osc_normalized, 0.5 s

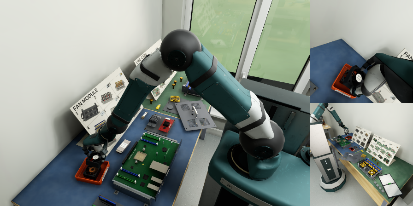R 247 -536 127, 8 1 -100, 20 -98 0, 37, tips 15 11 124, 15 80 125, 7 45 63. Base. Camera 558 -36 832, -66 -43 -62, -55 84 0

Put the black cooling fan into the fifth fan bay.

[-0.342, 0.299, -0.001, 0.000, -0.006, -0.120, 0.54, 0.000, 0.000, 0.000, 0.000, 0.000, 0.000, 0.000, 0.000, 0.000, 0.000, 0.000, 0.000]
